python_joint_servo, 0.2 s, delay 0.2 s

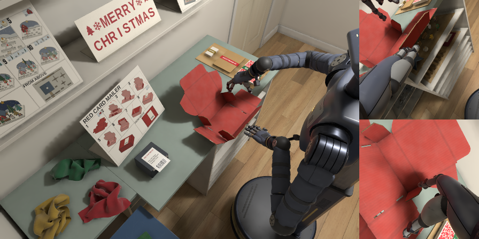R joints 33 50 -43 124 37 -86 39, 465 -214 983, -11 -11 -99, 97 21 -13, 96, tips 15 -13 123, 23 102 126, 6 106 125, -10 40 66, -21 39 60. L joints -1 28 -64 132 -8 -70 29, 259 -12 880, 5 -5 -100, -74 67 -7, 30, tips 55 -104 74, 27 -143 96, 4 -153 102, -18 -145 97, -40 -121 88. Torso joints 798. Base. Camera 268 817 2033, 29 -53 -79, -88 -48 0
right.servo_j([0.573, 0.868, -0.759, 2.165, 0.654, -1.500, 0.683])
right.gripper.move(0.096)
right.move_thumb(0.015, -0.013, 0.123)
right.move_index(0.023, 0.102, 0.126)
right.move_middle(0.006, 0.106, 0.125)
right.move_ring(-0.010, 0.040, 0.066)
right.move_little(-0.021, 0.039, 0.060)
left.servo_j([-0.013, 0.483, -1.121, 2.311, -0.136, -1.224, 0.506])
left.gripper.move(0.030)
left.move_thumb(0.055, -0.104, 0.074)
left.move_index(0.027, -0.143, 0.096)
left.move_middle(0.004, -0.153, 0.102)
left.move_ring(-0.018, -0.145, 0.097)
left.move_little(-0.040, -0.121, 0.088)
torso.move(0.798)
base.move(0.000, 0.000, 0.000)

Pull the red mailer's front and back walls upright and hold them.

right.servo_j([0.570, 0.867, -0.756, 2.168, 0.643, -1.520, 0.713])
right.move_thumb(0.016, -0.013, 0.123)
right.move_index(0.024, 0.106, 0.124)
right.move_ring(-0.010, 0.041, 0.066)
left.move_thumb(0.056, -0.104, 0.074)
left.move_index(0.027, -0.143, 0.097)
left.move_middle(0.004, -0.154, 0.102)
left.move_little(-0.040, -0.123, 0.085)
